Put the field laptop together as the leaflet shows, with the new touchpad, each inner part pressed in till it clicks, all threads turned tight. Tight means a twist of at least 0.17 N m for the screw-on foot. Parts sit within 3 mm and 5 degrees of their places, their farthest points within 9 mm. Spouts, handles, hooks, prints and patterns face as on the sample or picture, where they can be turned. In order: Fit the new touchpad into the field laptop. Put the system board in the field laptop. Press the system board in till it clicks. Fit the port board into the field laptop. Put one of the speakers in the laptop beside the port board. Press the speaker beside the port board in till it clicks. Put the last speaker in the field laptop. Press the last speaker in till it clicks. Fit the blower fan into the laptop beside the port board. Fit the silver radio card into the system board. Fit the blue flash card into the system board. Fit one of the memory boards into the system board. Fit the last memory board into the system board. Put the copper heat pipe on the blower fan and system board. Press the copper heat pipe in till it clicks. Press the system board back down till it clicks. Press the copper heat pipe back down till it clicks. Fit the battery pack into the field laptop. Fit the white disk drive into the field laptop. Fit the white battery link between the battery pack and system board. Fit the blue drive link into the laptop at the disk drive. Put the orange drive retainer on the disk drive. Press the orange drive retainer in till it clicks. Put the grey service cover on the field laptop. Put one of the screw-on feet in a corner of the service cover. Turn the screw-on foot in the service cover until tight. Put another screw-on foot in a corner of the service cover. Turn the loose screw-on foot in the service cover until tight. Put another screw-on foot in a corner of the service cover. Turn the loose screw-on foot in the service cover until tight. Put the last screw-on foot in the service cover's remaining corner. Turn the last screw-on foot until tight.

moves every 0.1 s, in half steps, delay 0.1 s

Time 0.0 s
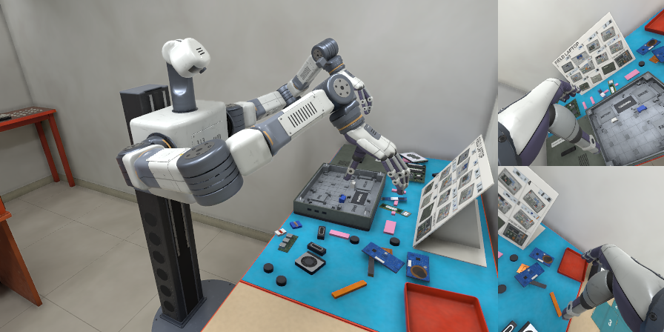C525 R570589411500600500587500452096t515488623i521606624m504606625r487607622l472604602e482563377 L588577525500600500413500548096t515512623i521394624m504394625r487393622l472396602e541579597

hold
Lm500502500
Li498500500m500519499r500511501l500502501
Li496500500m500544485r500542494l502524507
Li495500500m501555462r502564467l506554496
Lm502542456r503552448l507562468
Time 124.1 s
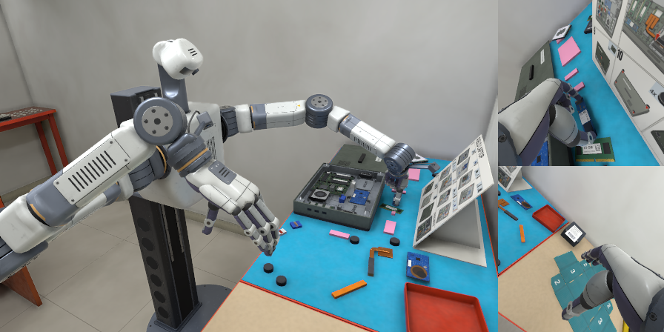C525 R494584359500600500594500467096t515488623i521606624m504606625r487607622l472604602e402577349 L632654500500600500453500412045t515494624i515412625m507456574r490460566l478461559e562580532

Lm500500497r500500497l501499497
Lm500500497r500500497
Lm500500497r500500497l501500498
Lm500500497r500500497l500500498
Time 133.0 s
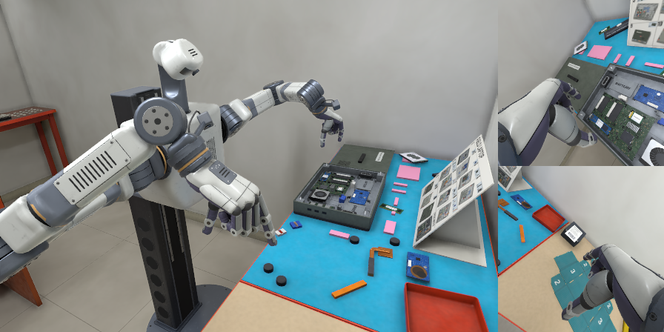C525 R494584359500600500594500467072t515488623i515605624m506544574r490540566l478539560e402577349 L576607531500600500413500451051t515498625i515408625m506457575r490460566l478461559e528574596

L500434441499588498500
L500436441499588498500
L500438441499586498500e497482499
L502440440498586501500
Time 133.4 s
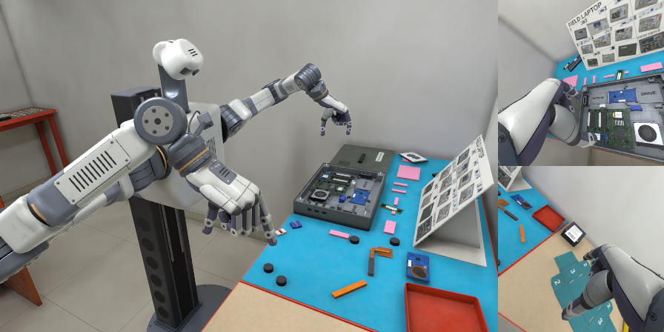C525 R494584359500600500594500467072t515488623i515605624m506544574r490540566l478539560e402577349 L576595519500600501400500508051t515498625i515408625m506457575r490460566l478461559e528574597

L501444443498584501500
L501456452498572501500
L501472462498554501500
L502486480500530500500
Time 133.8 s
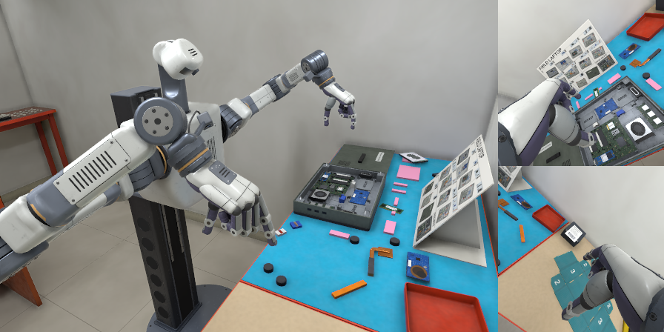C525 R494584359500600500594500467072t515488623i515605624m506544574r490540566l478539560e402577349 L576585509500600500417500556051t515498625i515408625m506457575r490460566l478461559e529569595

hold
hold
hold
hold
hold
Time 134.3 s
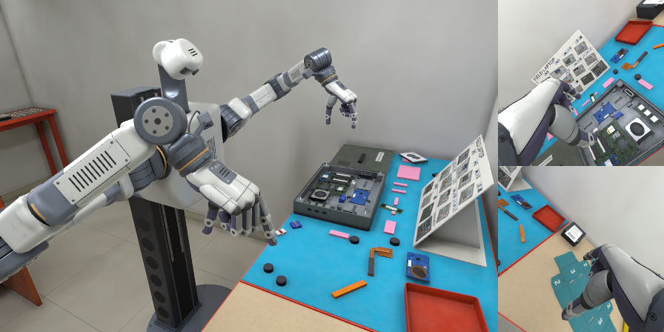C525 R494584359500600500594500467072t515488623i515605624m506544574r490540566l478539560e402577349 L576584508500600500422500563051t515498625i515408625m506457575r490460566l478461559e530568594

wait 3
B500500501
B500500505
B500500511
B500500519
B500500527
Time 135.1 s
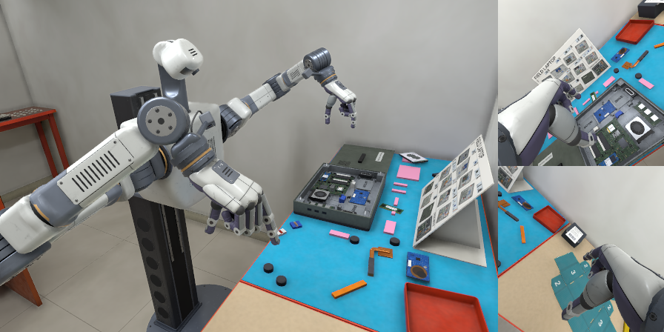C525 R497584360500600500595500469072t515488623i515605624m506544574r490540566l478539560e406577348 L576584510500600500421500561051t515498625i515408625m506457575r490460566l478461559e527568597

B500500535
B500500542
B500500549
B500500555
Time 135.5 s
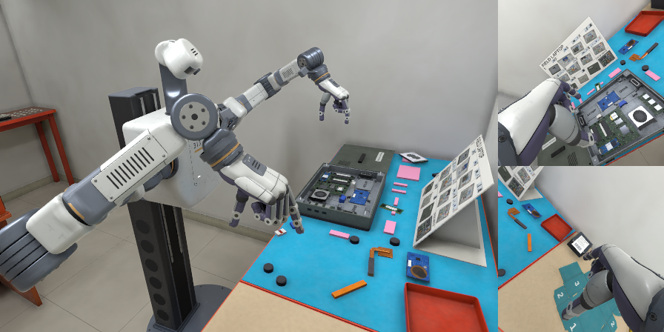C525 R508584366500600500598500478072t515488623i515605624m506544574r490540566l478539560e417577346 L573584523500600500416500554051t515498625i515408625m506457575r490460566l478461559e518568604

B500500560
B500500565
B500500571
B500500575
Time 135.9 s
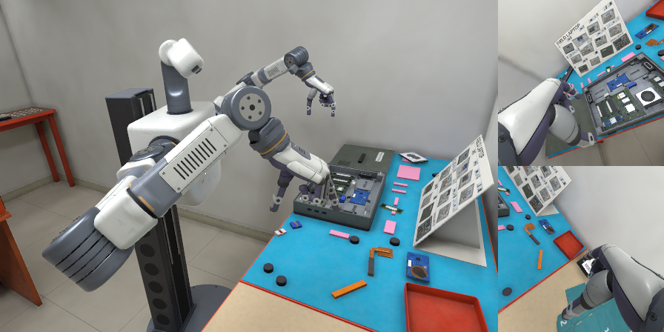C525 R531584383500600500600500498072t515488623i515605624m506544574r490540566l478539560e450577346 L564584550500600500407500536051t515498625i515408625m506457575r490460566l478461559e490568620

B500500579
B500500582
B500500585
B500500585
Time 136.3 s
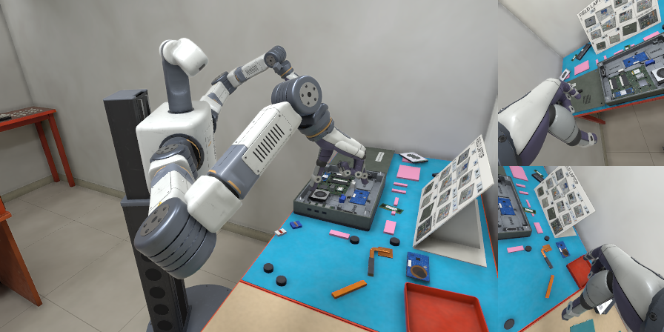C525 R553584408500600500598500521072t515488623i515605624m506544574r490540566l478539560e483577353 L546584578500600500401500514051t515498625i515408625m506457575r490460566l478461559e457568629

B500500587
B500500587
B500500588
B500500587
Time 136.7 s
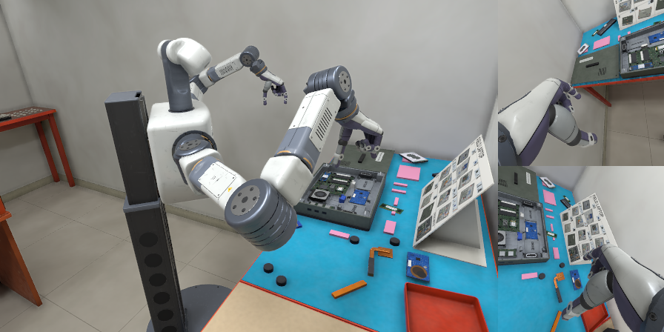C525 R569584440499600500590500545072t515488623i515605624m506544574r490540566l478539560e515577370 L520584603500600500401500488051t515498625i515408625m506457575r490460566l478461559e421568630

B500500586
B500500583
B500500579
B500500576
